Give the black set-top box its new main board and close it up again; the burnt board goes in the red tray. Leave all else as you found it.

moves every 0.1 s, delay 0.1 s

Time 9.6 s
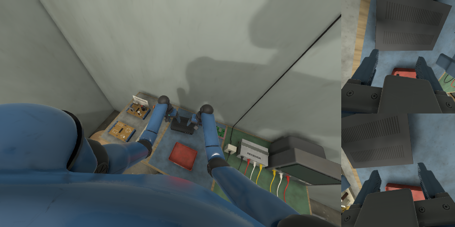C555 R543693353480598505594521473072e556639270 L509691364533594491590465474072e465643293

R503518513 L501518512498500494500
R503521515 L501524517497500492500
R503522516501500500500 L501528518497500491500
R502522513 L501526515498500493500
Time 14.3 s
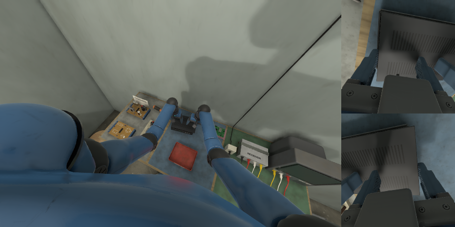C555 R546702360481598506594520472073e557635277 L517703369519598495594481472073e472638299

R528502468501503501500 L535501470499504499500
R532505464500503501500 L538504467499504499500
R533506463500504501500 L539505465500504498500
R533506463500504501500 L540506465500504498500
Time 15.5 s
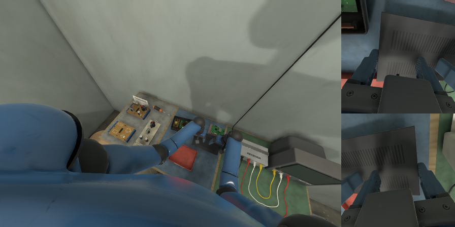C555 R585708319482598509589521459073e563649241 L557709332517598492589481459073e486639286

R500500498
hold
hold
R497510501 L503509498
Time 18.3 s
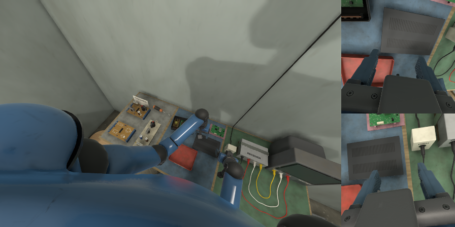C555 R587687301522581555593500462072e544643196 L555686333519598491589480458072e485640286

hold
hold
R499504499e500504500 L499503499e500504500
R500511499e500511500 L499510500e500511500
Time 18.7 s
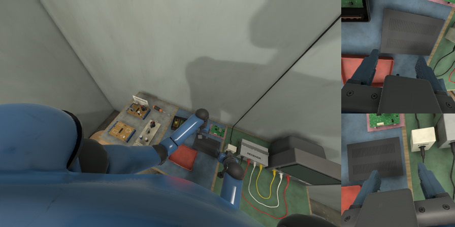C555 R587687301522581555593500462072e543643195 L555687332518598491589480458072e485640286

R500518500e500518500 L500518500e500518500
R500523501e500521500 L501523500e500521500
R500525501e500521500 L501525500e500521500
R500523500e500520500 L500524500e500520500
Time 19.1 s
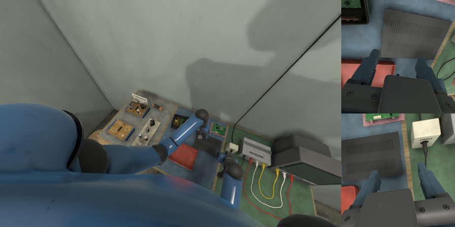C555 R587689301522581555593500462072e543642195 L555688332518598491589480458072e485639286

R500519500e500520500 L499520500e500520500
R500518499e500520500 L499518500e500520500
R500515499e500520500 L500514500e500520500
R500508500e500515500 L500507500e501514501
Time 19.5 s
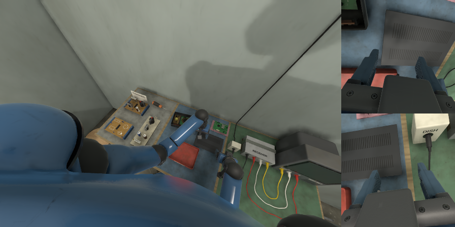C555 R587689301522581555593500462072e543642195 L555688333518598491589480458072e484639286

hold
L500500500
hold
hold
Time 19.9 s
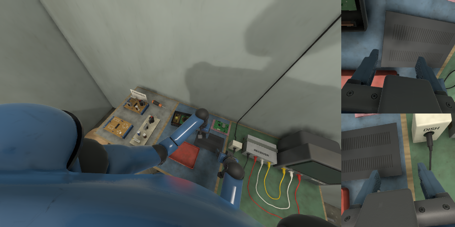C555 R587687301522581555593500462072e543643195 L555686333519598491589480458072e485640286

R495500513499504507460 L490499510507498500466
R490500528497510515460 L478498521515495499500
R486500541496514522460 L468498531521492499500
R481500550495517527460 L461497538526491499500
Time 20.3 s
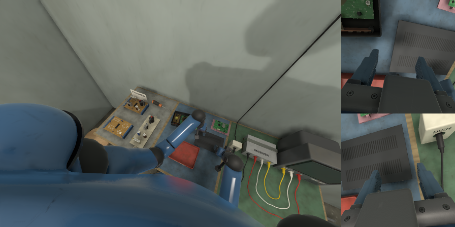C555 R584687310515585551587513453062e547646203 L549686339519598507591485460072e480642283

R477499553493519529460 L460495538527491499500
R474497552491521530472 L462494535526492499500
R472497549490521531500 L470495528521493499500
R471497547489521531500 L479496519515495500500
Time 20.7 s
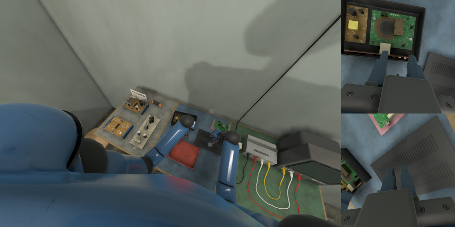C555 R572687335485591538551540424013e560649238 L531683356517586549595498470038e466648271

R469496544487521530500 L489498510508497500500
R467496541485520529500 L497499504503499500500
R465496539484520529500
R463495536484519528500
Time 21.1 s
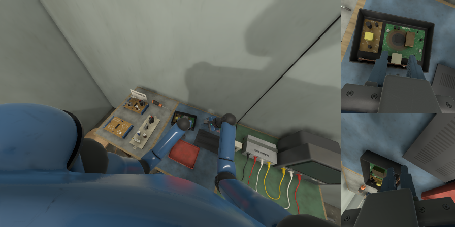C555 R558685352458586528512536407013e564645256 L528683358516582555596500472038e464649270

R464495532483518526500 L500500499
R467495527484516523500
R473496520487512518500
R481498513491509512500
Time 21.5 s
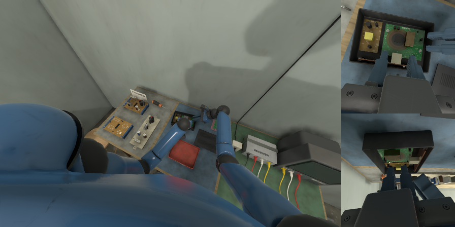C555 R542683366433571520477506403013e566635276 L528683358516582555596500472038e464649269

R491500506496505506500
R498500501
R500500499500500501500
hold
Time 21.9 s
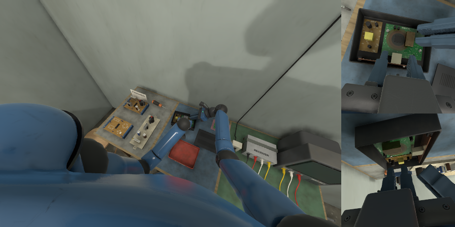C555 R539682368430568520473500404013e566634278 L528683358516582555596500472038e464649270

hold
R496508501 L501511504
R492516501 L502521508
R491518501 L502521507
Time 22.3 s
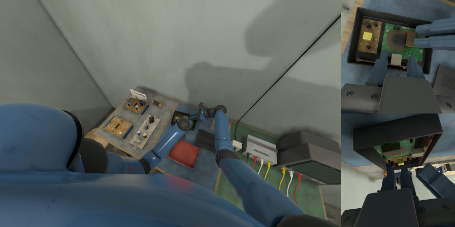C555 R538686368430568520473500404013e566633279 L528687360515582555596500472038e464648270

R493516501500500499500 L502517505
R496512500 L501513502
R498509500 L500510500
R499506500 L500505500
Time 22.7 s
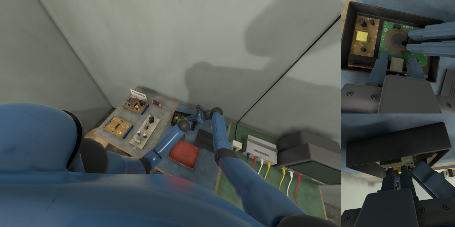C555 R536692368430569520473500404013e565633279 L529693361515582555596500473038e465648271

R500505500 L500501500500500499462
R500507499
R500508498
R500509498
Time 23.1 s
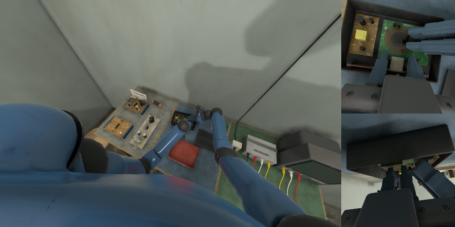C555 R536692370430568521473501404013e565632281 L529694362516582555596500473038e465648271

hold
hold
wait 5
L501501503
hold
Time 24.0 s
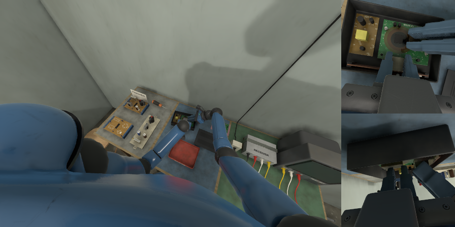C555 R536692370429568521473501404013e565632282 L529694362516582555596499473022e465648272

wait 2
R500510498 L501499503
L501498503
R500511498 L501496503
L501494503
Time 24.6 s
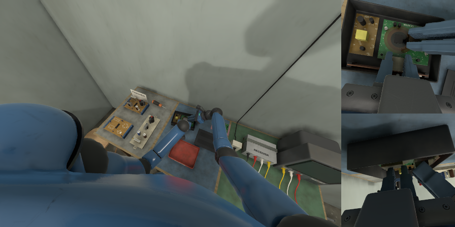C555 R536692370429567521473501404013e565632282 L529694362516582555596499473022e465648272

L501492503
L500496501
L500499501
hold
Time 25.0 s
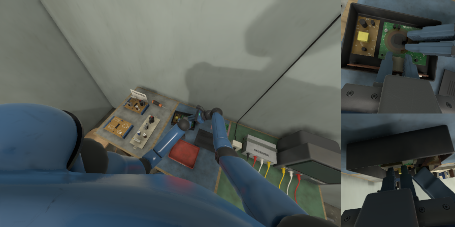C555 R536692370429567521473501404013e565632282 L529691362516582555596500472022e465648272

hold
R502501496
R505489495
R513474496
R523467491501502497500 L500497500
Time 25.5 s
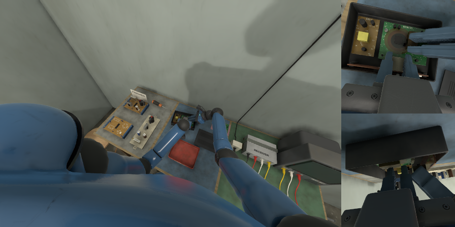C555 R537690368430568520473500404013e565633279 L529692362516582555596500473022e465648271

R535474482502506492500 L500489499
R545484475503511487500 L500480499
R550490471504514484500 L500477499
R552493470505514483500 L503477497498501501500
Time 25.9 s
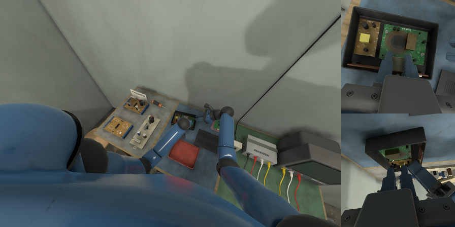C555 R552679361441575529464507407013e567640267 L529687362516582555596499472022e465648271

R552494470504514483500 L511482490492503503500
R552494470504515483500 L520488482486504504500
R553494470504515483500 L531495474482505505500
R554493469504514483500 L540500469480506506500
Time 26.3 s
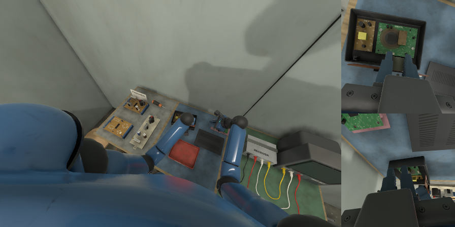C555 R578675347474585546447527420013e565647246 L536679356515590542595499468022e474646278

R555492469505514483500 L545506468483505506500
R554492468505515483500 L546512470488504505500
R553492468504515482500 L546514471491503504500
R553491468504515482500 L545514472491503504500
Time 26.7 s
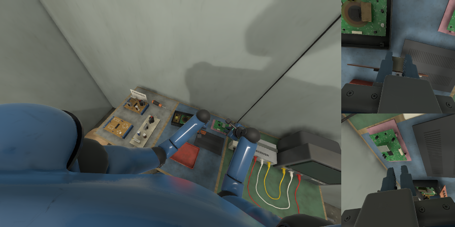C555 R601672333506583555440547435013e560649234 L555683342509598519592499462022e489639285

R549491470504514484500 L542513474492503504500
R543492474503512486500 L537511478493502503500
R533494479502509489500 L529508483494502502500
R523496485502507492500 L520506488496501501500
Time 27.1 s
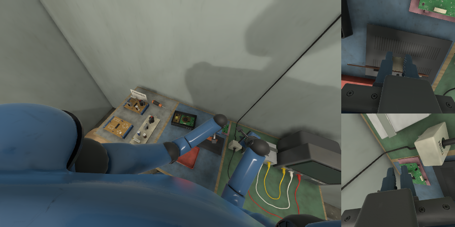C555 R621668321535576555441564450013e556650227 L573688332503600507591500458022e503629288

R512498492501504495500 L510503494498500500500
L502500498499500500500
hold
hold
